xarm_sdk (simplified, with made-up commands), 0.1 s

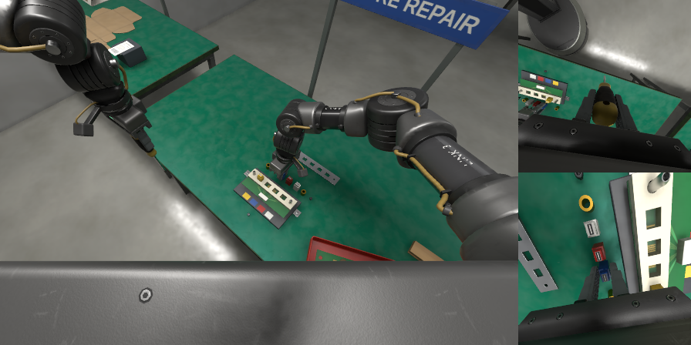R 523 -88 809, 0 0 -100, -74 68 0, 20. L 471 300 1075, -1 0 -100, 60 80 0, 32. Base. Head 0 60. Camera 117 0 1527, 50 0 -87, 0 -100 0
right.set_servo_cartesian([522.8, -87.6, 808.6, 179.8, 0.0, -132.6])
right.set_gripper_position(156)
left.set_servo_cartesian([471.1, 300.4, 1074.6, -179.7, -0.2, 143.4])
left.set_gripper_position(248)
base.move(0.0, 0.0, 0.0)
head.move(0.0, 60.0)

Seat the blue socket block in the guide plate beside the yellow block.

right.set_servo_cartesian([522.9, -88.3, 808.5, 179.8, 0.0, -132.5])
right.set_gripper_position(74)
left.set_servo_cartesian([471.0, 300.6, 1074.8, -179.7, -0.2, 143.4])
left.set_gripper_position(0)
